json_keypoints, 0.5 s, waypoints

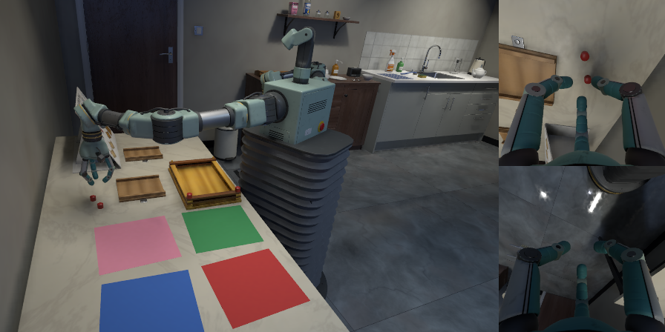R 381 -300 121, 0 0 -100, 50 86 0, 42, tips 0 -29 147, 25 15 146, -25 14 147. L 394 674 101, 0 0 -100, -26 97 0, 33, tips 0 25 147, 21 -13 146, -21 -12 146. Base. Camera -638 1189 693, 53 -73 -43, -78 -62 9
{"right": {"points": [381.2, -299.9, 240.8, 365.7, -326.9, 120.9, 397.0, -273.1, 120.8], "thumb": [0.0, -28.8, 146.9], "index": [25.2, 14.8, 146.4], "middle": [-25.4, 14.5, 146.9]}, "left": {"points": [394.0, 674.2, 221.3, 387.1, 700.0, 101.3, 400.8, 648.4, 101.3], "thumb": [0.0, 25.1, 147.0], "index": [21.0, -12.5, 146.4], "middle": [-21.1, -12.4, 146.4]}, "base": [0.0, 0.0, 0.000]}

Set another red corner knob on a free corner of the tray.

{"right": {"points": [381.5, -299.7, 240.8, 366.1, -326.7, 120.8, 397.2, -273.1, 120.7], "thumb": [0.0, -28.9, 146.9], "index": [25.3, 14.9, 146.4], "middle": [-25.6, 14.5, 146.9]}, "left": {"points": [365.3, 687.6, 151.6, 358.4, 713.5, 31.6, 372.2, 661.6, 31.6], "index": [21.3, -12.8, 146.5], "middle": [-21.3, -12.7, 146.5]}, "base": [0.1, 0.0, 0.001]}
